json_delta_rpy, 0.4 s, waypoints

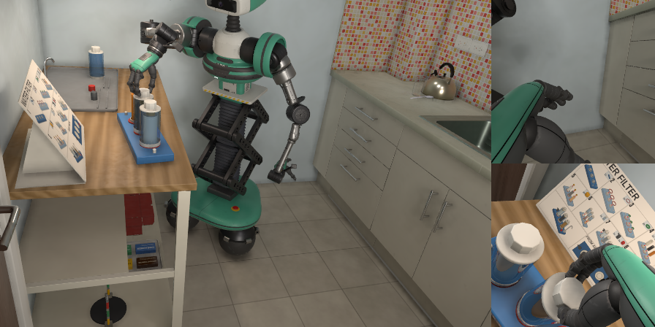R 666 -3 1035, 1 1 -100, 97 -25 0, 36, tips 14 21 124, 24 72 125, 6 72 125, -10 42 56, -22 41 51. L -112 350 508, -77 32 -55, 60 63 -48, 96, tips 15 12 123, 21 -106 124, 4 -106 125, -13 -107 122, -28 -104 102. Base. Camera 1758 948 1532, -80 -37 -47, -48 87 12

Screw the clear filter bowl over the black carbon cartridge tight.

{"right": {"position": {"x": 0.7, "y": 0.1, "z": 1.7}, "rotation": {"roll": 0.1, "pitch": 0.0, "yaw": -27.7}, "grip": 0.24, "thumb": {"thumb_x": 0.3, "thumb_y": -0.4, "thumb_z": 0.0}, "index": {"index_x": -0.1, "index_y": 0.7, "index_z": 0.0}, "middle": {"middle_x": 0.0, "middle_y": 0.9, "middle_z": 0.0}, "ring": {"ring_x": 0.0, "ring_y": -0.8, "ring_z": -0.2}, "little": {"little_x": 0.4, "little_y": 0.0, "little_z": -0.1}}, "left": {"position": {"x": -0.1, "y": 0.2, "z": 0.0}}}
